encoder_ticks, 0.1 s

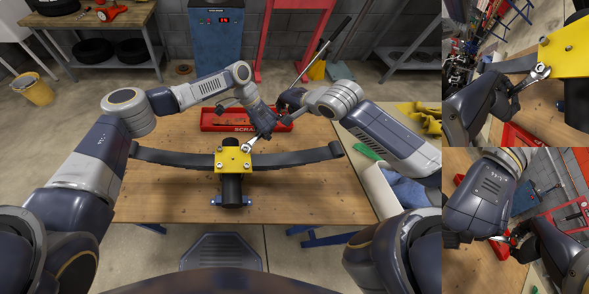R joints 63 74 -83 109 49 -63 19, 541 -235 212, 24 -18 -95, 89 42 15, 17, tips 14 35 122, 26 69 127, 5 65 127, -10 43 56, -22 42 51. L joints -5 82 -87 48 121 -74 -102, 484 -152 158, 17 -23 -96, 79 62 -1, 0, tips 17 -41 106, 19 -50 107, 7 -45 63, -10 -43 56, -22 -41 51. Torso joints 596. Base. Head 0 56. Camera 105 -2 645, 56 0 -83, 0 -100 0
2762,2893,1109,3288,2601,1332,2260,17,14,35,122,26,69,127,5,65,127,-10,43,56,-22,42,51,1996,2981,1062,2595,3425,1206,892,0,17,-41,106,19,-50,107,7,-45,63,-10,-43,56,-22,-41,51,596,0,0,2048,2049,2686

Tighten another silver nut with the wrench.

2763,2893,1110,3286,2605,1332,2257,2,17,49,117,23,55,124,5,58,124,-10,42,56,-21,42,51,1996,2981,1061,2594,3425,1206,893,0,19,-53,99,21,-39,100,7,-46,62,-10,-43,56,-22,-42,50,596,0,0,2048,2049,2686
